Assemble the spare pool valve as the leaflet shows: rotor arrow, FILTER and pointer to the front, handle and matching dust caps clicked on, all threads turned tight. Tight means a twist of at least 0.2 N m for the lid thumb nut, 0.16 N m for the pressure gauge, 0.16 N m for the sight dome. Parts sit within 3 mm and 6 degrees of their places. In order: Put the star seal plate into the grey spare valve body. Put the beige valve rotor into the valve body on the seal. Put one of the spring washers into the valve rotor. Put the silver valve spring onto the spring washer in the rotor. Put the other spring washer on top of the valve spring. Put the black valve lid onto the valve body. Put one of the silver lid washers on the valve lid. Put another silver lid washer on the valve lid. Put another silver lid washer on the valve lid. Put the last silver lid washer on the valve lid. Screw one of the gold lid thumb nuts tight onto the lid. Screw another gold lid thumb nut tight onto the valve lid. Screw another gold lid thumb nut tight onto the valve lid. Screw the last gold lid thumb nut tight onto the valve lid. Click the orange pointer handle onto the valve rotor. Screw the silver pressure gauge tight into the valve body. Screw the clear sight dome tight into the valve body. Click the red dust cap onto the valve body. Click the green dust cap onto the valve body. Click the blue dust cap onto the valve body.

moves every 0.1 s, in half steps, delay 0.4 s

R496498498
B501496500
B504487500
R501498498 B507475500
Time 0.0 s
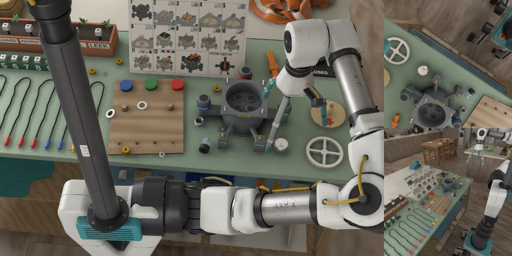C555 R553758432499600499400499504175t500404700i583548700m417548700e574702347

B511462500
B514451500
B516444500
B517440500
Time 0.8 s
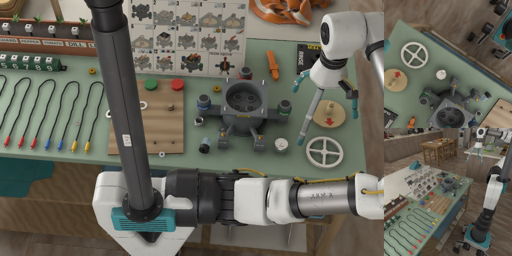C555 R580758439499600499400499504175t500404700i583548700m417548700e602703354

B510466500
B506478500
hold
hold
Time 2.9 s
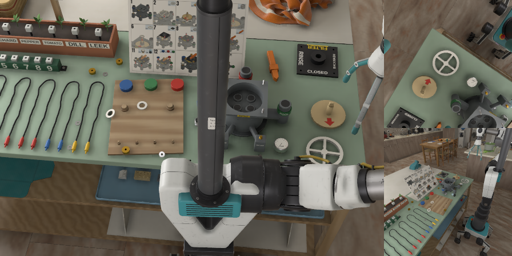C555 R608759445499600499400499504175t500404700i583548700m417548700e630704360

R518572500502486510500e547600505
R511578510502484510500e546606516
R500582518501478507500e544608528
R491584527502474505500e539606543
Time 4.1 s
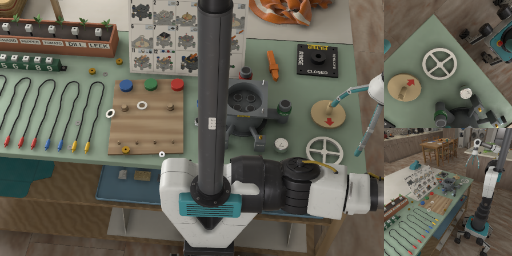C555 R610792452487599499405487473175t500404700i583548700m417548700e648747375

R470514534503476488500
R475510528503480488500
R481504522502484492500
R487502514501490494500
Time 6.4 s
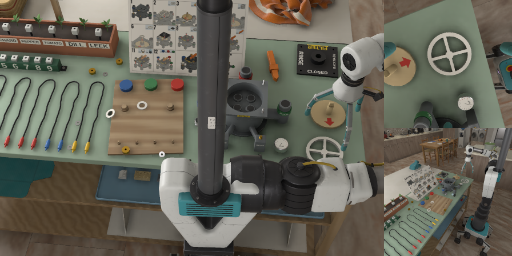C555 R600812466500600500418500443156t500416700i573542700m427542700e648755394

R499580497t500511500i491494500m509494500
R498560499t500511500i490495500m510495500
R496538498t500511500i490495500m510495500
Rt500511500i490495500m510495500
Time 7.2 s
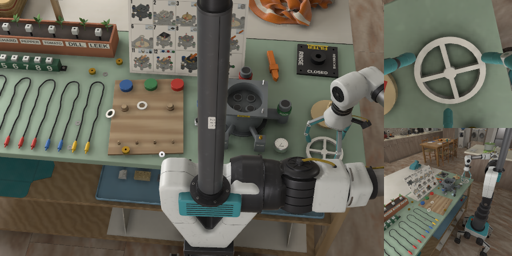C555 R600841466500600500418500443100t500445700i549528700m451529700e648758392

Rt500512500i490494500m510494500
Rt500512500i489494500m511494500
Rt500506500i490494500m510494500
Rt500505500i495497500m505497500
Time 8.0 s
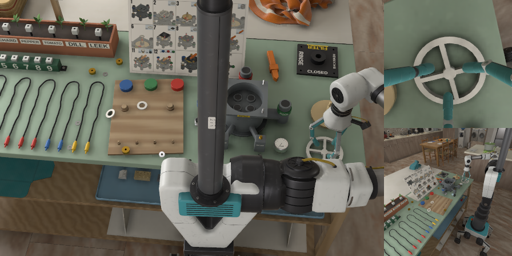C555 R600841466500600500418500443043t500472700i524514700m475514700e648758392

R500508500
R500508500t500498500
R500508500
R500514500
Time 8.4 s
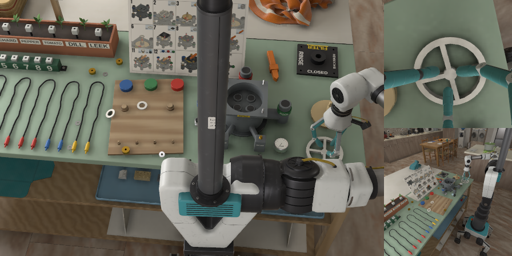C555 R600842466500600500418500443036t500476699i521512699m479512699e648758392

R501522498
R499522497
R499514497
hold
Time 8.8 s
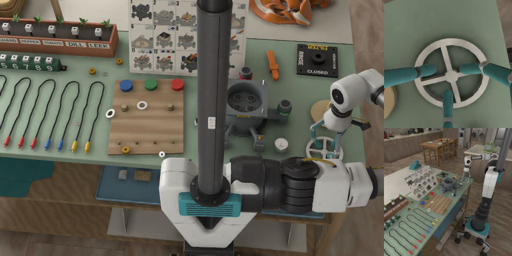C555 R601844466500600500418500443039t500474699i523513700m478513700e648758393

R498500499
hold
hold
Rt500503500i497498500m503498500
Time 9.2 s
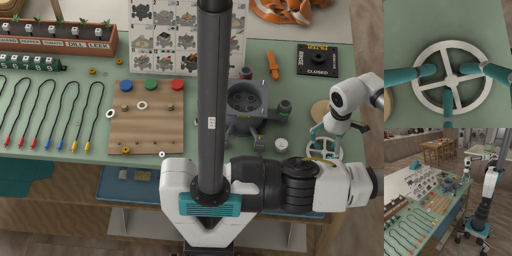C555 R601847466500600500418500443039t500474699i523513700m478513700e648759393

Rt500504500i495498500m504497500
Rt500504500i495498500m504497500
Rt500504500i496497500m504498500
Rt500504500i496497500m505498500
Rt500504500i496497500m505498500
Rt500504500i495498500m505497500
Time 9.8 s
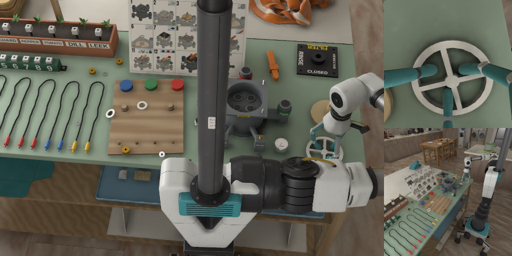C555 R601847466500600500418500443032t500477699i519511700m481511700e648759393

Rt500504501i499500500m500500499
Rt500504500m500500499
Rt500505500
Rt500506500
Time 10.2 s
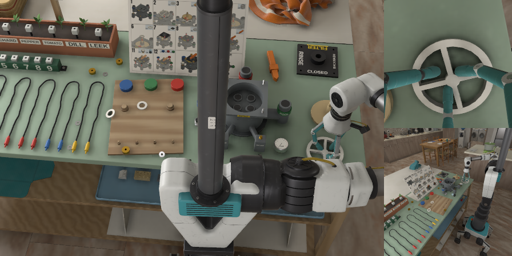C555 R601847466500600500418500443023t500482699i516508700m485509700e648759393

Rt500505500
Rt500505500
Rt500505500
Rt500501500i498499499
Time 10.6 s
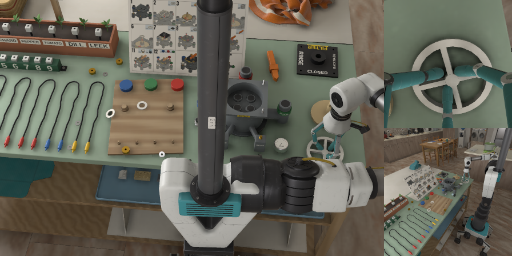C555 R601847466500600500418500443019t500489700i516508700m484509699e648759393

Rt500505497i489494496m510495497
Rt500511495i481489493m518491494
Rt500515493i478488491m521489491
R498492499
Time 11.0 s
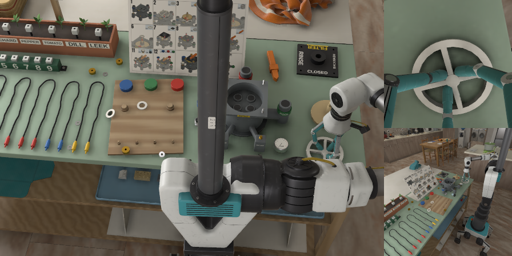C555 R601847466500600500418500443016t500494700i516509700m484509699e648759393

R498472499m520490492
R496446500
R487416505t500512495
R472396513
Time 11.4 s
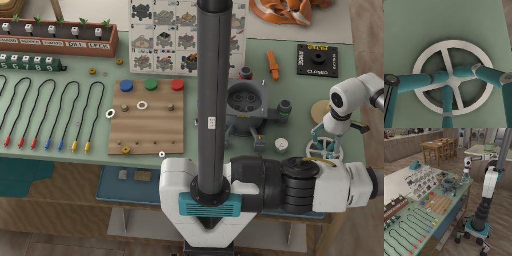C555 R601847466500600500418500443011t500496698i514507699m486507699e648759393

R444384528500498500500
R418382545500496500500e488516594
R397390557
R384400566498496499500
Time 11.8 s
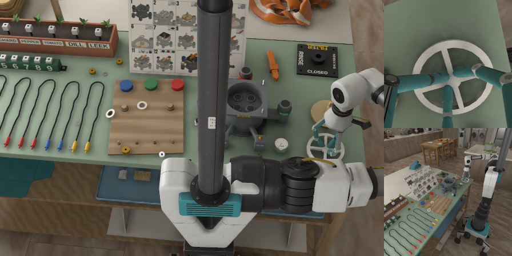C555 R600838467500600500417500444011t500496698i514507699m486507699e648758393

R376414568498496499500i478490491
R369426572500496500500
R364440574500496500500e426484648
R360450577500496500500e417458640
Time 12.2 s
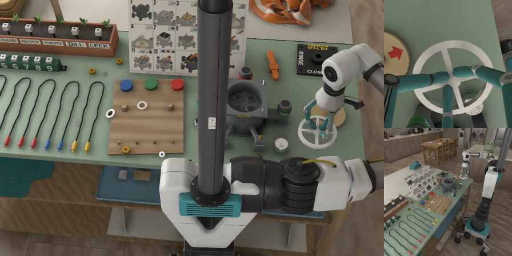C555 R588820474500600501418500442011t500496698i514507699m486507699e645761412

R360464577500496500500e412446626
R364480574500496500500e410450612
R377502569502496501500e415470592
R393520559
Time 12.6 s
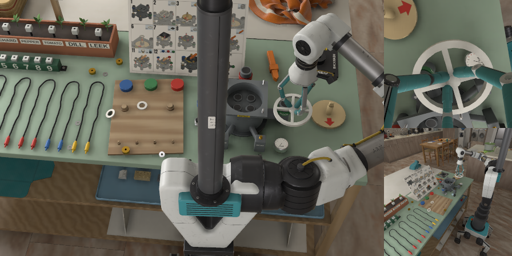C555 R564808488500600500420500440011t500496698i513507699m486507699e632759439

R421540544502496501500t500511496i478490491m521490492
R444554528
R468554516
R484544506
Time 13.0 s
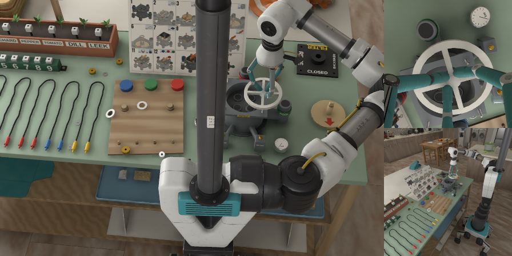C555 R543807500500600499421500438011t500496698i513507699m486507699e617753457

R496528500
R498512499502500501500
hold
hold
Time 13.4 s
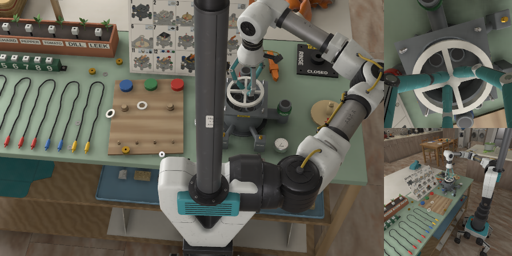C555 R536815504500600499422500437011t500496698i513507699m486507699e612757462

hold
hold
R501500498499500502500
R504502500497500505500
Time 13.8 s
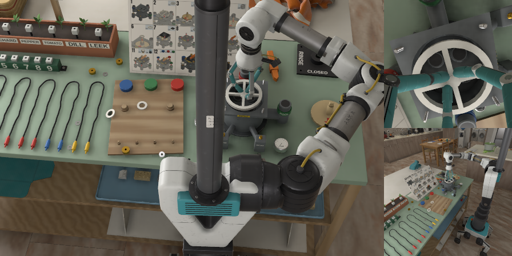C555 R536817505500600500422500437011t500496698i513507699m486507699e612757461

R506502501495500506500
R506504501495500506500
R502504501
R500508500t500510496i477491490m522491491
R498508499
R498510499
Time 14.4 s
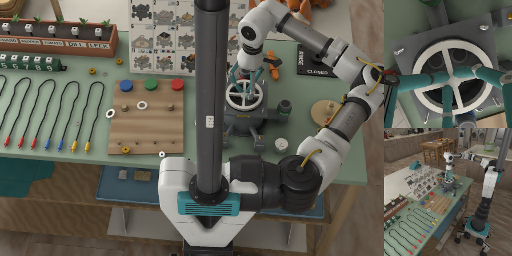C555 R537818505497600498422497437011t500496698i513507699m486507699e613759460

R497512496
R497512496
R497512496
R498510499
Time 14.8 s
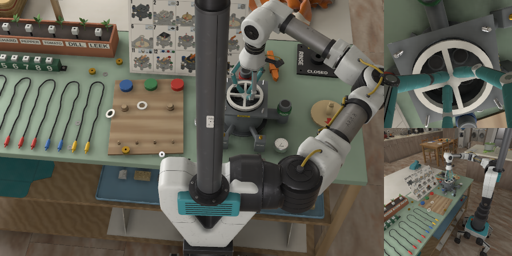C555 R537820505496600497422495437011t500496698i513507699m486507699e614760460

R498510499
R498510499
R499512497
R499512497
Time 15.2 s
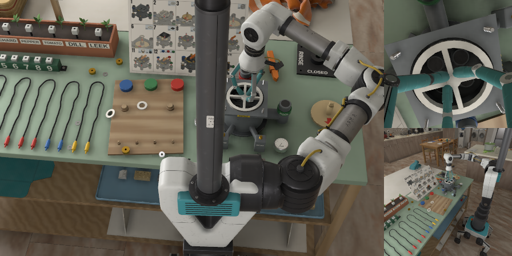C555 R537822505496600497422495437011t500496698i513507699m486507699e614761460

R499512497
R496510498
R496510498
R496510498
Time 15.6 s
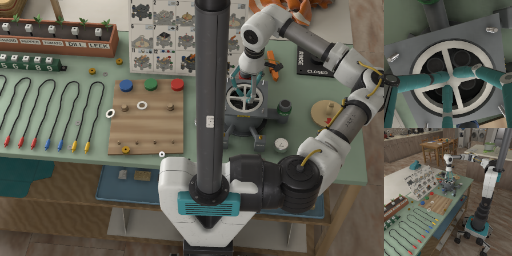C555 R537824505496600497422495437011t500496698i513507699m486507699e614762460

R499512497
R499512497t500509497
R499512497
R498510499
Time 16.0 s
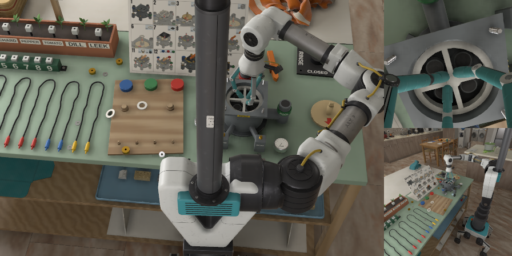C555 R537826505496600497422495437011t500496698i513507699m486507699e614763460

hold
R498498499
hold
hold
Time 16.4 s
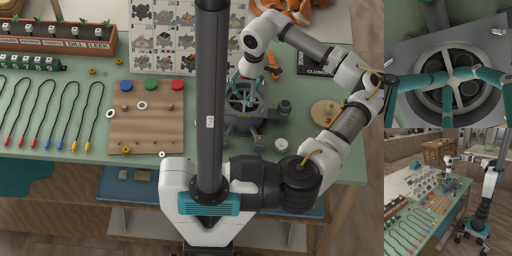C555 R537828505496600497422495437011t500495698i513507698m486507699e614764459

hold
R499498497
hold
Rt500505499i487496496m513495496
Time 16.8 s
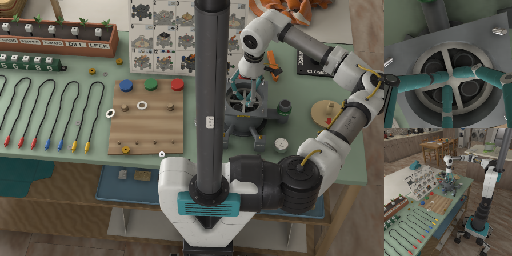C555 R537828505496600497422495437011t500495698i513507698m486507699e614764459

R499496497t500501500i499500500m501500500
Rt500499500i501500500m499500500
R499496497t500498500i501501500m499501500
R498494499t500498500i502501500m499501500
R498492499t500497500i503501500m498501500
R498482499t500486500i508505500m493505500
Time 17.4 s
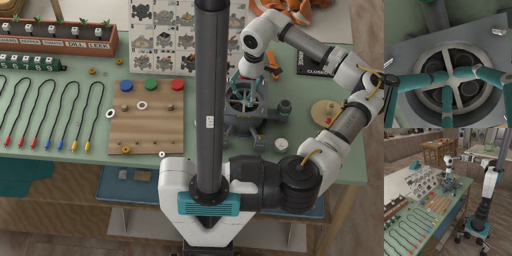C555 R537828505496600497422495437014t500494699i514508699m484508699e614763459

R499464497t500484500m494504500
R504440497t500490501i503502501m498503500
R515420496i499500501m502500500
R544416497i497499501m503499501
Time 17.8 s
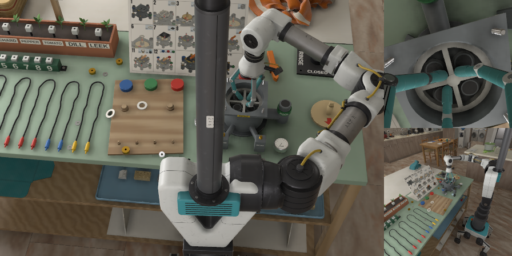C555 R537827505496600497422495437022t500489699i518509699m481509699e614763459

R587432495501500498500m502499500
R624458496
R648482494502500496500
R655496493
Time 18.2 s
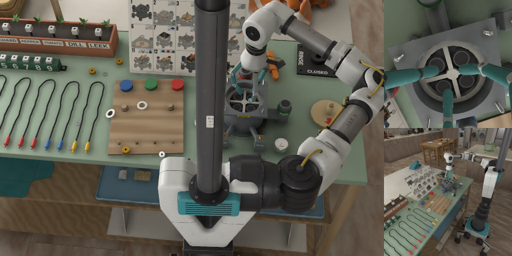C555 R540816505496600497422495437033t500478700i520512700m480512699e615758459

R655508493502500496500
R654514495502500496500
R651522496
R642526496502500496500e546500420
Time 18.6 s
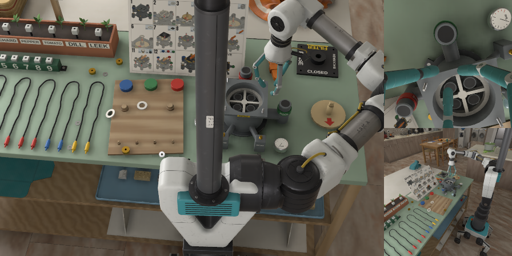C555 R562811505497600498422496437031t500478700i519511700m481511699e627757446

R630532494502500496500
R612534494503500495500
R592538494
R571540497
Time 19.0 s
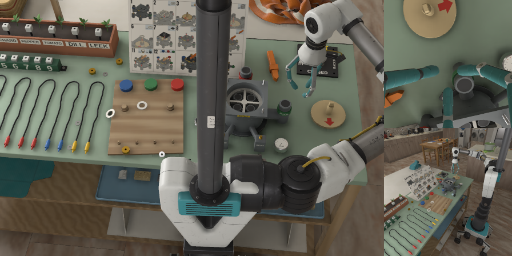C555 R590816504498600499422498437031t500478700i519511700m481511699e637757432

R547538499
R528532498
R512518499
hold
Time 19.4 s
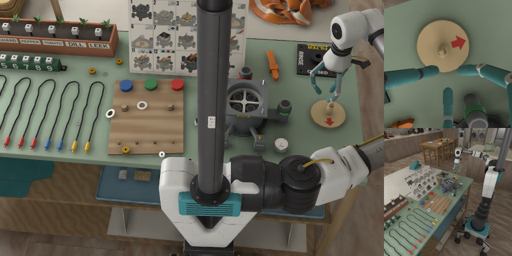C555 R605822504499600500422499437031t500478700i519511700m481511699e641758423

hold
hold
hold
hold
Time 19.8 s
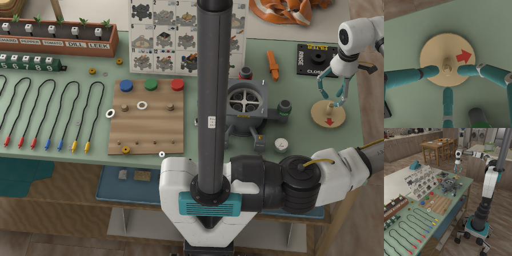C555 R608826504500600500422500437031t500478700i519511700m481511699e642759421

hold
R496498498
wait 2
R498508499
R498518499
R499532497
R498540499
R499544497
R499542497
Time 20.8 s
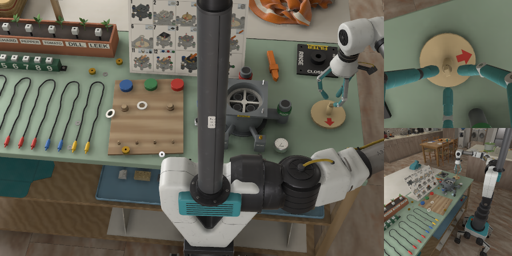C555 R608827504500600500422500437031t500478700i519511700m481511699e642760422

R498534499
R498526499
hold
hold
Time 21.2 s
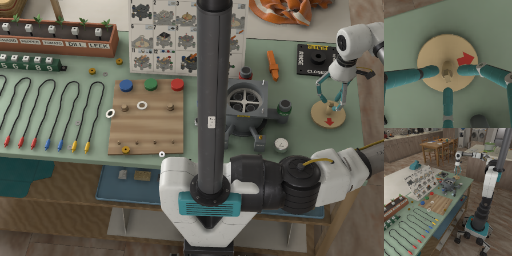C555 R608834504500600500422500437031t500478700i519511700m481511699e642761421

hold
hold
Rt500505500i495497500m504498500
hold
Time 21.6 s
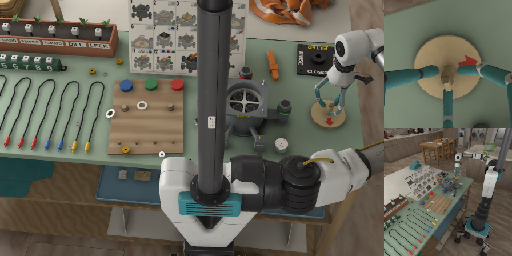C555 R608838504500600500422500437031t500478700i519511700m481511699e641762421

Rt500505500i495497500
Rt500505500i495497500m504498500
Rt500505500i495497500m504498500
Rt500501500i495497500m504498500
Rt500505498i494496497m504497498
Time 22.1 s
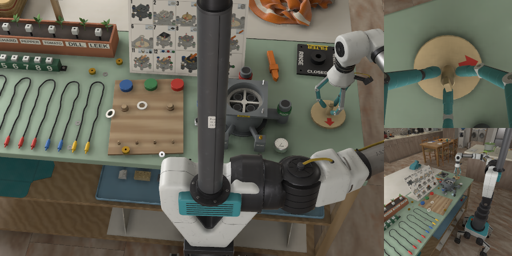C555 R608838504500600500422500437022t500483700i515509700m484509699e641762421

Rt500513495i485491493m514492494
Rt500520492i476486488m523487489
Rt500521492i474485488m525485489
R497486496
R497464496i475485488
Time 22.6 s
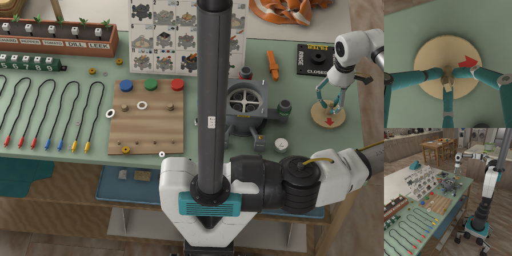C555 R608838504500600500422500437016t500486699i511507700m487508699e641762421

R492436498
R483410498m525484489
R461394499500502500500
R432386498e489470532
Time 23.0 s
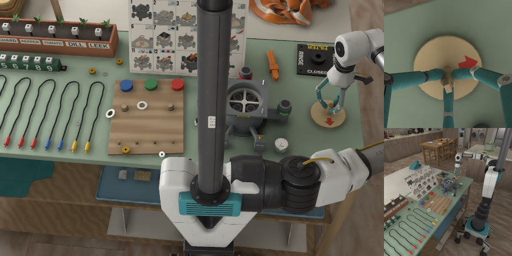C555 R608837504500600500422500437014t500487699i510507699m487508699e642762421

R401390498500502500500
R381400498
R365414499500504500500
R357426497
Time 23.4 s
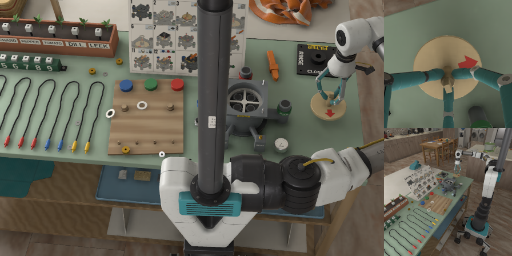C555 R601819504500600500422500438014t500487699i510507699m487508699e641759424

R351438496500504500500
R348448497
R348460497500502500500e436470582
R348472497499502502500e431462578
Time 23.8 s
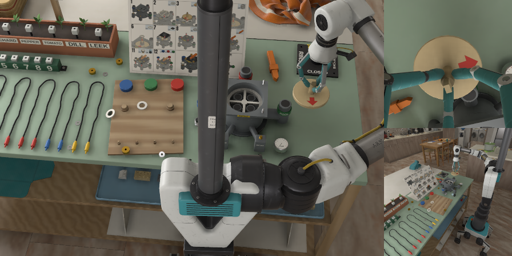C555 R583807504500600500421500439014t500487699i510507699m487508699e635754435

R357484497e433466570
R370500497499502502500
R393516497500502500500t500519493m524483488
R417530497
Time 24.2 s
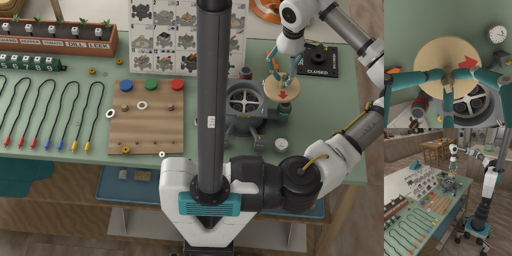C555 R558800504501600500420501440014t500487699i510507699m487508699e624750450

R442538496500502500500
R466540497
R483532498
R494518499
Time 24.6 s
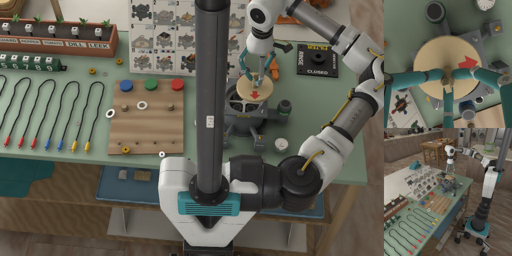C555 R538803504501600500419501441014t500487699i510507699m487508699e613748460

R497506496502500501500
hold
hold
hold
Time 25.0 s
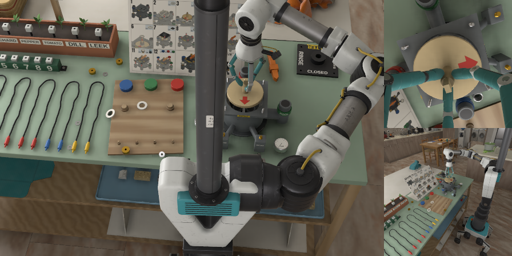C555 R535808504501600500419500442014t500487699i510507699m487508699e611750462

hold
R499498497
R497502496
R497506496
R497510496
R497510496
R499510497
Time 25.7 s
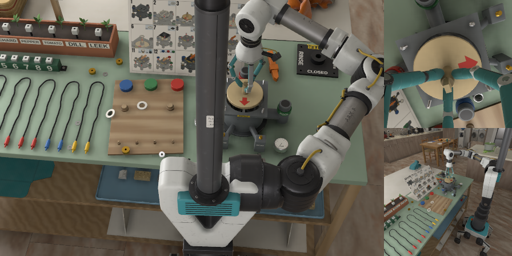C555 R535808504500600500419500442014t500487699i510507699m487508699e612751462

R499510497
R499512497
R497512496
R496512498i476484488m525484488
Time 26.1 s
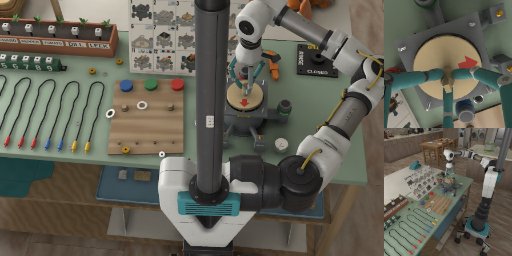C555 R535810503500600500419500442014t500487699i510507699m487508699e612752461

R496512498
R498512499
R498512499
R499512497
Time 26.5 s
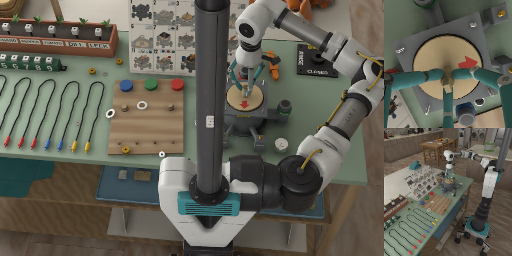C555 R535813503500600500419500442014t500487699i510507699m487508699e612753461

R496512498
R496510498
R496506498
hold
